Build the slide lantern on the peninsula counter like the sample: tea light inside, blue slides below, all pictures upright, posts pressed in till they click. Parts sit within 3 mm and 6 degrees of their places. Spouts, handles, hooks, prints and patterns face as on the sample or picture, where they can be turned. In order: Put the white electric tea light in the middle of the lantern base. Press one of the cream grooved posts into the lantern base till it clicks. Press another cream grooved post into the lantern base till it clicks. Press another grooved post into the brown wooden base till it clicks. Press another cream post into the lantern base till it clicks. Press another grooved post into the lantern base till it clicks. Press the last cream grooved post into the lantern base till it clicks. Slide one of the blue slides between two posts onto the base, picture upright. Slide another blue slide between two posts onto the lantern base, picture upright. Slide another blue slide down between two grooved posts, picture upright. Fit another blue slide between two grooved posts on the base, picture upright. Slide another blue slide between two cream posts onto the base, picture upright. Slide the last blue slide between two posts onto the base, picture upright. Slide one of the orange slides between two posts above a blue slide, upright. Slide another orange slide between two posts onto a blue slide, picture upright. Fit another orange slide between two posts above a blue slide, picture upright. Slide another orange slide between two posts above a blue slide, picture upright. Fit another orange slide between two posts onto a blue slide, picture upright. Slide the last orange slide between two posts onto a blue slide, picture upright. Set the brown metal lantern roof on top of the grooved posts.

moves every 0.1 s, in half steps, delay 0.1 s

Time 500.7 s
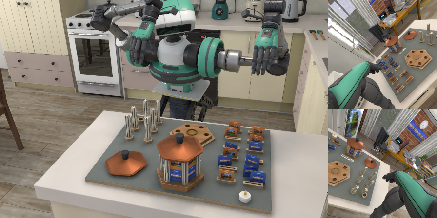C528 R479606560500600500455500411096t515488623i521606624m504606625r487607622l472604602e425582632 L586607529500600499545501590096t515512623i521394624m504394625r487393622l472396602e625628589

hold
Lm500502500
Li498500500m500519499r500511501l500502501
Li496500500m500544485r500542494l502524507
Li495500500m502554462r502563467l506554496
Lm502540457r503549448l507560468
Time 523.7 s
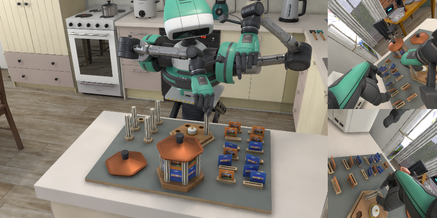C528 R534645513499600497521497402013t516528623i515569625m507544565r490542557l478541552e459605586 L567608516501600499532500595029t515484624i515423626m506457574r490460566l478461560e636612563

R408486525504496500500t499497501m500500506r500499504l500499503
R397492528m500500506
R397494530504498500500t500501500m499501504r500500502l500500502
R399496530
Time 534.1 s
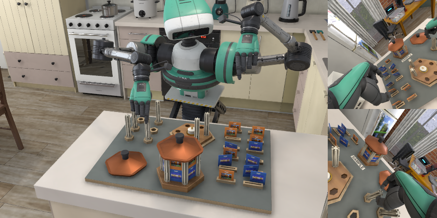C528 R479651511500600501499501400012t515529625i515567626m506544574r490540566l479539559e427612602 L566608516502600499532500595029t515484624i515423626m506457574r490460566l478461560e636612563

R500500500t500505500i501494500
Rt500503500i501493500
Rt501505498i501493498
Rt501514495i502485494m500500497r500500497l500500498
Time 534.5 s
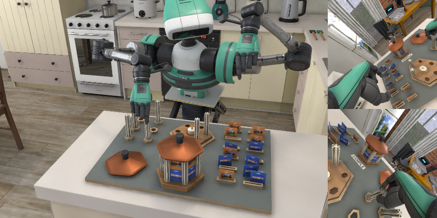C528 R479652511500600501499501400006t515532625i516562627m506544574r490540566l479539559e427612602 L566608516502600499532500595029t515484624i515423626m506457574r490460566l478461560e636612563

Rt502523491i503479491
R500488500t503524491i504479491m500500497r500500497l500500497
R500472500m500500497r500500497
R515456504500498500500m500500497r500500497l501501498
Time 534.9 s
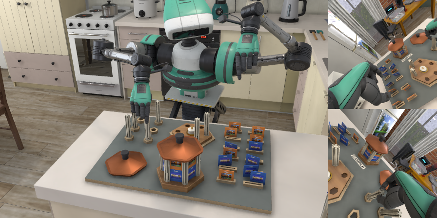C528 R479651511500600501499501400004t515533624i516559625m507544572r490540563l479540557e427612602 L566608516502600499532500595029t515484624i515423626m506457574r490460566l478461560e636612563

R538450512500494500500i501478491m500500497r500500497l501501498e518472496
R563454519500492500500e525468491
R585466524500490500500t505522492i499478490m500500497r500501497l500500498
R600478527500488500500
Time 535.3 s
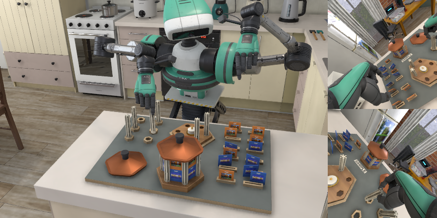C528 R485642513499600501502501400003t513534624i521559626m507544568r490540560l479540554e430607602 L566608516502600499532500595029t515484624i515423626m506457574r490460566l478461560e636613563

R604486530500488500500t506522492m500500497r500501497l500500498
R602492530500488500500
R602496530500488500500i504479491m500501497r499501499l500501498
R604498528500488500500
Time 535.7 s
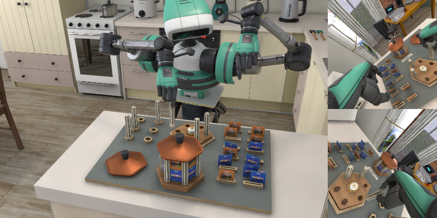C528 R505639518499600500510501401004t516533624i516559625m507544565r490541557l479541552e438603597 L566608516502600499532500595029t515484624i515423626m506457574r490460566l478461560e636613563

R604502530500488498500
R596510527500488498500i498478490r500501499
R577520523500490500500
R552526514500494500500t507522492i496478490
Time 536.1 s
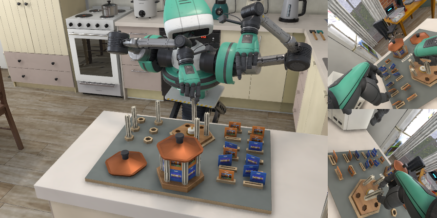C528 R526640524499600500519500402003t514534624i523559626m507545563r490542556l478541551e448601592 L567608516502600499532500595029t515484624i515423626m506457574r490460566l478461560e636613563

R523526507t509522491i495477489
R506520503t511521492
R498510500
Ri502480491
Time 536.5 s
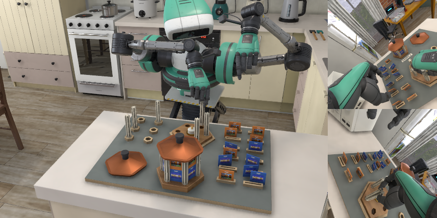C528 R533645526499600500521500402005t519533624i516559625m507545562r490543556l478541551e452602590 L566608516502600499532500595029t515484624i515423626m506457574r490460566l478461560e636613563

Rt501524491i503481493
hold
Rt498522491i503480492
hold
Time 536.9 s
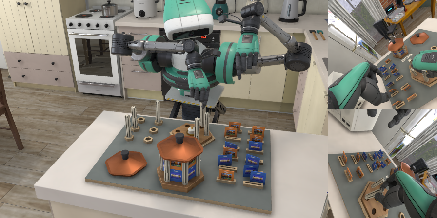C528 R533645526499600500521500402003t523535624i515560626m507545562r490543556l478541551e452602590 L567608516502600499532500595029t515484624i515423626m506457574r490460566l478461560e636613563

Rt497520492i504478490
hold
R500500502500498500500
R500500502500492502500t497520492i504478491
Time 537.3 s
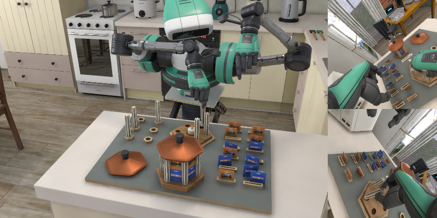C528 R533645526499600500521500402004t521534624i515560625m507545562r490543556l478541551e452602590 L566608516502600499532500595029t515484624i515423626m506457574r490460566l478461560e636613563

R500500502498486504500
R500498502494478505500
R500500504493472507500
R500500504495470507500
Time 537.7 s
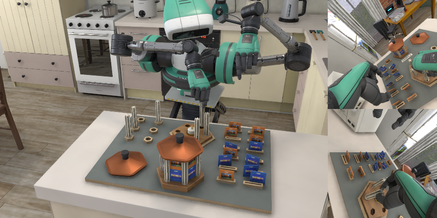C528 R533645526497600499530500405004t519534624i515560625m507545562r490543556l478541551e451603590 L567608516502600499532500595029t515484624i515423626m506457574r490460566l478461560e636613563

R500500504495470507500
R500500502496476504500
R500500502496484504500t499521492
hold
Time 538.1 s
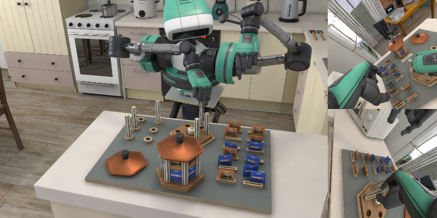C528 R533645527493600494548498412004t518534624i516560625m507545562r490543556l478541551e448605590 L566608516502600499532500595029t515484624i515423626m506457574r490460566l478461560e636613563

hold
hold
hold
hold
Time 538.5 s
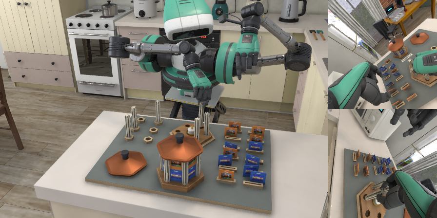C528 R533645527492599493551498414004t516534624i516560625m507545562r490543556l478541551e448605590 L566608516502600499532500595029t515484624i515423626m506457574r490460566l478461560e636613563

R500498500500506498500
R500500500502514496500
R500500500501522494500
R500500500501524494500
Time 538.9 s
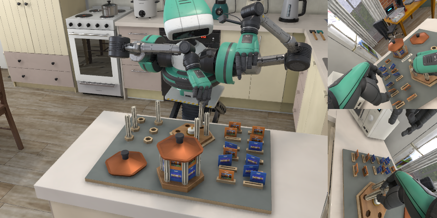C528 R533645526494600494547497412004t516534624i516560625m507545562r490543556l478541551e448605590 L566608516502600499532500595029t515484624i515423626m506457574r490460566l478461560e636613563

R500498500501522494500
R500500500502516496500
hold
hold
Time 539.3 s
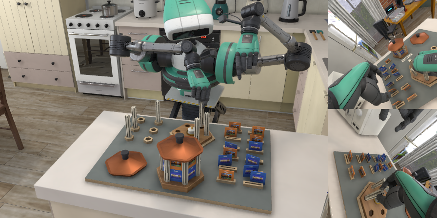C528 R533645526497600495533497406004t516534624i516560625m507545562r490543556l478541551e449603590 L566608516502600499532500595029t515484624i515423626m506457574r490460566l478461560e636613563

R500498502
hold
hold
hold
R500502500500504500500
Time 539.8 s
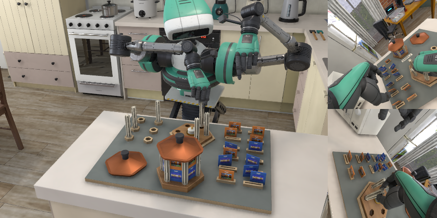C528 R533645527497600496533497405004t516534624i516560625m507545562r490543556l478541551e449603590 L566608516502600499532500595029t515484624i515423626m506457574r490460566l478461560e636613563

R500506500500510500500
R500508502498512498500
R500510502
R500510502500502500500
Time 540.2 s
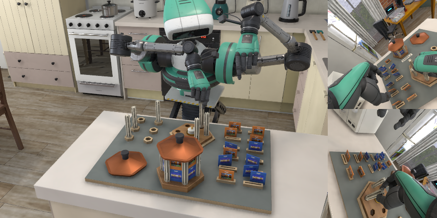C528 R533646527497600495528496404004t516534624i516560625m507545562r490543556l478541551e450603590 L566608516502600499532500595029t515484624i515423626m506457574r490460566l478461560e636613563

R500510500
R500510500
R500510500
R500510500t500521492i504477490
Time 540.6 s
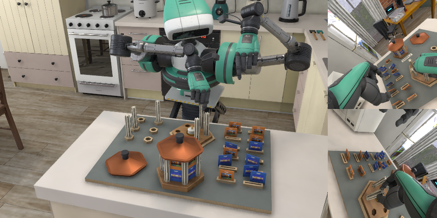C528 R533648527497600495527496404004t516534624i516560625m507545562r490543556l478541551e450603590 L566608516502600499532500595029t515484624i515423626m506457574r490460566l478461560e636613563

R500510500
R500512500
R500514502
R500518502
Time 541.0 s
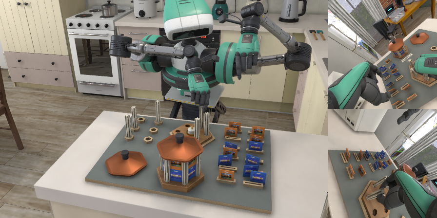C528 R533650527497600495527496404004t515534624i517560625m507545562r490543556l478541551e450604589 L566608516502600499532500595029t515484624i515423626m506457574r490460566l478461560e636613563

R500520500
R498524500e502498500
R498528500e500504498
R500500498500500500500t502521492i502477491e500500500
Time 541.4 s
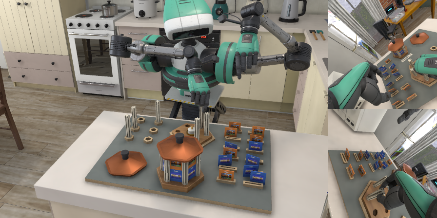C528 R533650527498600494526495404004t515534624i517560625m507545562r490543556l478541551e450604590 L566608516502600499532500595029t515484624i515423626m506457574r490460566l478461560e636613563

R500500500502500500500e502504498
R500502498e502504498
hold
hold
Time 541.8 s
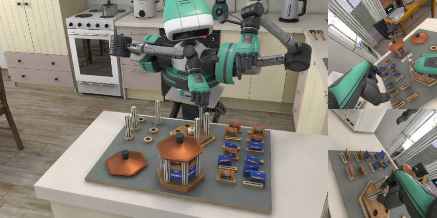C528 R533650526498600495526496404004t514534624i516560625m507545562r490543556l478541551e450604590 L567608516502600499532500595029t515484624i515423626m506457574r490460566l478461560e636613562

hold
Rt503523491i504475489
R500506502t505535483i507464480m500500501l500500501
Rt506539478i508460475
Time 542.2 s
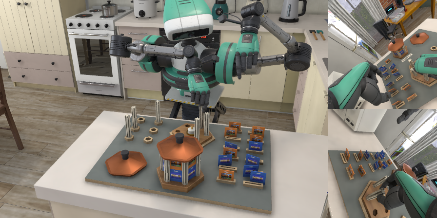C528 R533650526498600495526496404004t515534624i518560626m507545562r490543556l478541551e450604590 L566608516502600499532500595029t515484624i515423626m506457574r490460566l478461560e636613562

R500510502t505540478i507460475
R500514500502500502500
R498516500i509459475
R498520500
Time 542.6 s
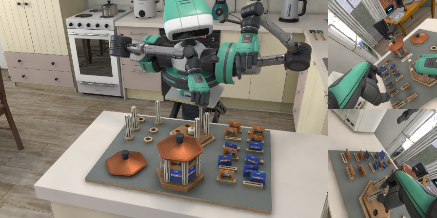C528 R533650527498600495526495404003t514535623i516561625m507545563r490543556l478541551e450604590 L566608516502600499532500595029t515484624i515423626m506457574r490460566l478461560e636613563

R498524500
R498526500
R498530500
R500532498
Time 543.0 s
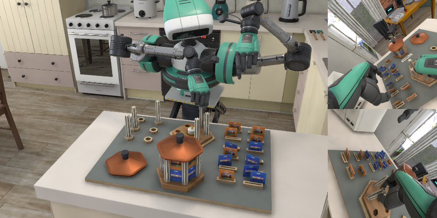C528 R533651527498600494526495404002t514536623i515561625m507545563r490543556l478541551e450604590 L566608517502600499532501595029t515484624i515423626m506457574r490460566l478461560e636613563

R500534498
R500502496502500502500
hold
hold
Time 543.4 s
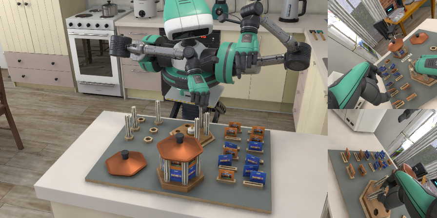C528 R533651527498600494526495404002t514536623i515562625m507545563r490543556l478541551e450604590 L566608517502600499532501595029t515484624i515423626m506457574r490460566l478461560e636613563

hold
hold
hold
R500506498t503523491i504475490
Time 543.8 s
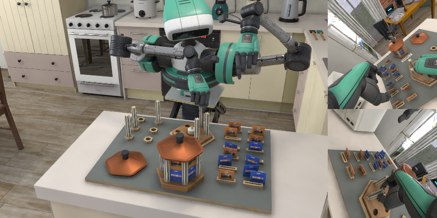C528 R533651527497600494526495404003t514536623i516561625m507545563r490543556l478541551e450604590 L566608516502600499532501595029t515484624i515423626m506457574r490460566l478461560e636613562

Rt500502499i500498499
Rt499499500i499501500
R502502500502498500500t499501500
R500482500t500501500i499500500
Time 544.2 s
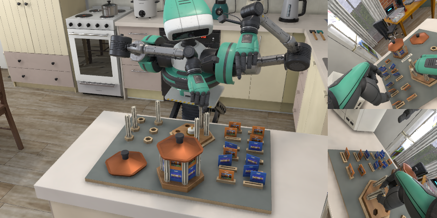C528 R533651527497600495526496404006t514533623i516563626m507545563r490543556l478541551e450604590 L566608516502600499532500595029t515484624i515423626m506457574r490460566l478461560e636613562

R494458501t500500499i499501500
R475446511502496500500t500493499i499506499m500500502r500499502l500500501
R448452522502492500500t500489500i499509499m500498504r500499504
R421470531504490500500t500491501i499506500m500497505l501498505
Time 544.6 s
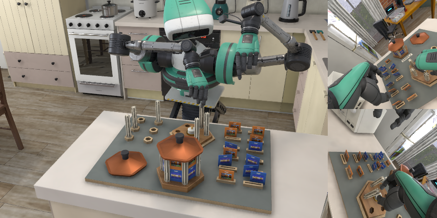C528 R528642529497600496529497404015t514527623i515569625m507544565r490542558l478541552e445602593 L567608516501600499532500595029t515484624i515423626m506457574r490460566l478461560e636613563

R404484537504488498500t501496501i500501500m500499507r500499506l501499503
R398496540504486498500t501500501m500500506
R396500542504486500500i500499500m500501505r500501503l501498503
R398506542506486501500r500500502l501498503
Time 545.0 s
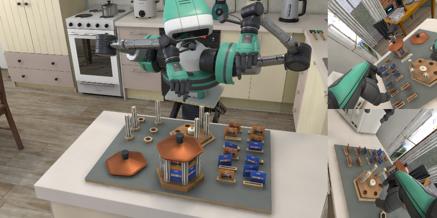C528 R511641535499600497536498407019t515523624i515570625m507543572r490541563l478540555e432605601 L566608516501600499532500595029t515484624i515423626m506457574r490460566l478461560e636613563

R400508542506488499500r500500502
R414510536506490499500l500500501e445530565
R431512528504492500500r500499501l500501501e460520555
R462516517
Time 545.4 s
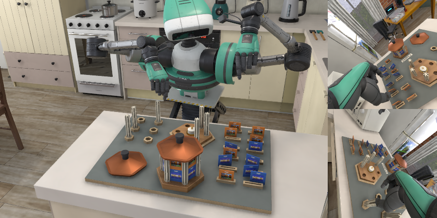C528 R492642543500600500543500410018t515524625i515570625m507543574r490541565l479538558e417612615 L566608516501600499532500595029t515484624i515423626m506457574r490460566l478461560e636613563

R485520506
R500512500l500500501
hold
R500500500
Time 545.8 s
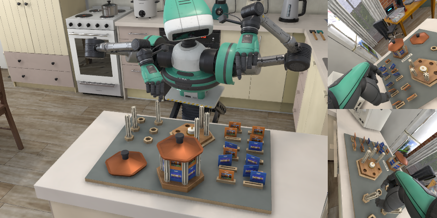C528 R489645545500600501545501411018t515524625i515570625m507543574r490540566l479539559e414615619 L567608516502600499532500595029t515484624i515423626m506457574r490460566l478461560e636613562

hold
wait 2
R500514502
R500528502500502500500t500503500i500498500
R500534502t500505500i500496500
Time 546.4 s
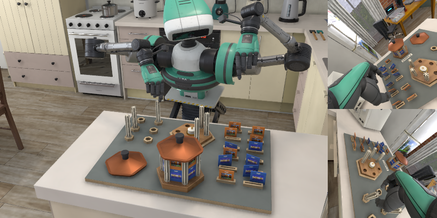C528 R489646545499600501545501410018t515524625i515570625m507543574r490540566l478539560e414615619 L566608516502600499532500595029t515484624i515423626m506457574r490460566l478461560e636613562

R500528502t500505500i500496500
R500518500t500505500i500496500 L500500500
Rt500505500i500496500
Rt500504500i500496500
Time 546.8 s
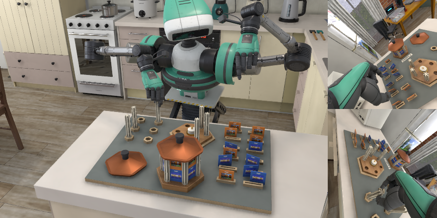C528 R488652545500600501544501410011t515529625i515566625m507543574r490540566l478539560e413617620 L566608516502600499532500595029t515484624i515423626m506457574r490460566l478461560e636613562

Rt500505500i501495500
Rt499500500i501495500
Rt500504499i500496499
Rt501514495i501489496m500500498r500501498l501501498
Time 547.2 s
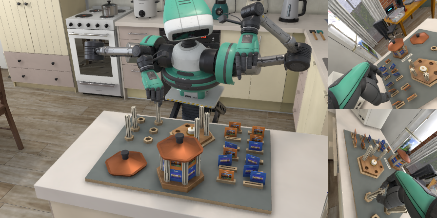C528 R488652545500600501544501410006t515532625i516562626m507543574r490540566l478539560e413617620 L566608516502600499532500595029t515484624i515423626m506457574r490460566l478461560e636613562

R500490502t502523492i503482493m500500497r500500497
R500474502t503523491i504480492m500500497r500500497l501500497
R507462489498502500500i504479491m500500497r500500497l500500498
R519464470500506500500m500500497r500500497l500500498
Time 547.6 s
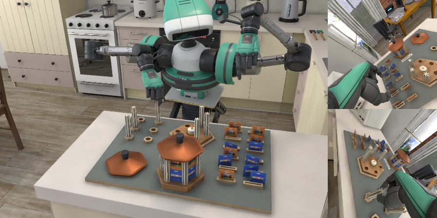C528 R488650545499600501544501410003t515535624i516561625m507544571r490540563l479540557e414617620 L566608516502600499532500595029t515484624i515423626m506457574r490460566l478461560e636613562

R534472446500510500500i502478491m500500497r500500497l500500498
R548482426500512500500m500500497r500500497l501501498
R554488413500514500500e564474424
R556492409500516500500i504479492m500500497r500501497l500501498e572476427
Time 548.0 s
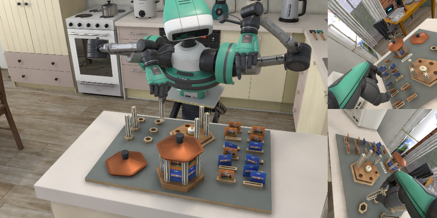C528 R494644535500600501538501408003t515535624i515561625m507544568r490540560l479540555e421612610 L566608516502600499532500595029t515484624i515423626m506457574r490460566l478461560e636613562

R556492407498516500500e577478433
R556494409498516500500m500500497l500500498
R551498416498516500500
R542504431498514498500m500501498r499501499l500501499
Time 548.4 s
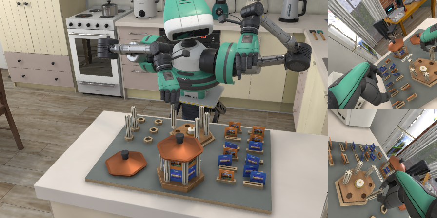C528 R506642517499600502529502404003t516535624i517562625m507544565r490541557l479541552e436608596 L566608516502600499532500595029t515484624i515423626m506457574r490460566l478461560e636613563

R527510453
R512516479498504500500
R502516496r500502499l500500499
R500508500
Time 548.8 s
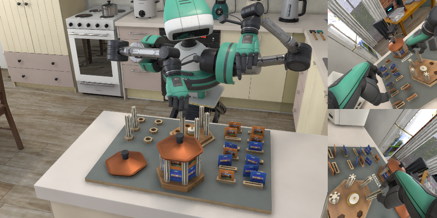C528 R512644507500600502522502403003t516535624i517562625m507545563r490542556l478542551e446609589 L567608516502600499532500595029t515484624i515423626m506457574r490460566l478461560e636613563

hold
hold
hold
hold
hold
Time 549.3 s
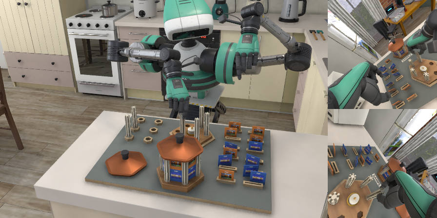C528 R512645506500600501522501402003t516535624i517562625m507545563r490543556l478542551e446609589 L566608516502600499532500595029t515484624i515423626m506457574r490460566l478461560e636613563

hold
R500500502498498500500
R498504504494496499500
R496508504492496499500
R498510504
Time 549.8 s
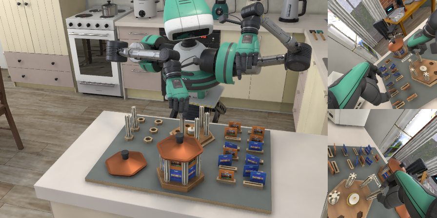C528 R512646507500600498524499403003t516535624i517562625m507545563r490543556l478542551e445609590 L567608516502600499532500595029t515484624i515423626m506457574r490460566l478461560e636613563

R500510502
R502510500
R500510500t504521492
R500512502
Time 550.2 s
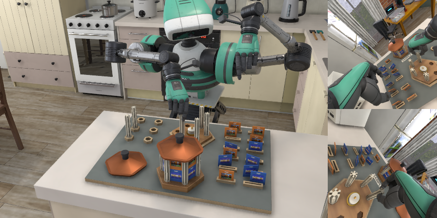C528 R512648507500600497524497403003t516535624i517562625m507545563r490543556l478542551e444610590 L566608516502600499532500595029t515484624i515423626m506457574r490460566l478461560e636613563

R500512502
R500510500
R500510500
R500512500
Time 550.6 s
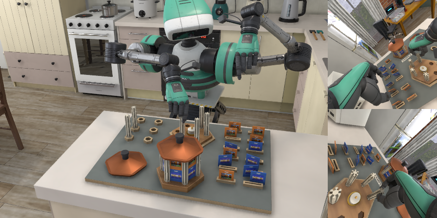C528 R512650507500600497524497403004t517535624i517562625m507545563r490543556l478542551e443611590 L566608516502600499532500595029t515484624i515423626m506457574r490460566l478461560e636613563

R498516500
R498520500
R498524500
R500526500
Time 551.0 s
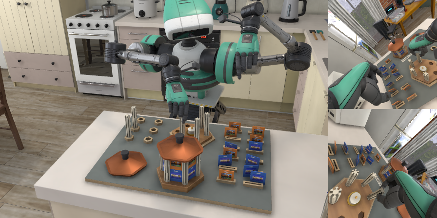C528 R512651507501600496524496403003t517535624i517562625m507545563r490543556l478542551e443612590 L566608516502600499532501595029t515484624i515423626m506457574r490460566l478461560e636613563

R500528498t501521492
R500500498502500500500
hold
hold
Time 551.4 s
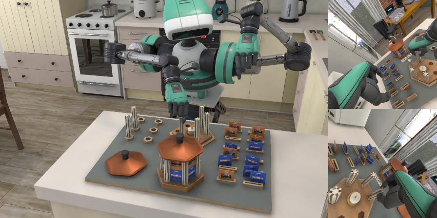C528 R512650507501600496524496403003t516535624i516562625m507545563r490543556l478542551e443612590 L566608516502600499532500595029t515484624i515423626m506457574r490460566l478461560e636613563

hold
hold
hold
R500504500500500502500t501514495i502486495
Rt500503499i500497499
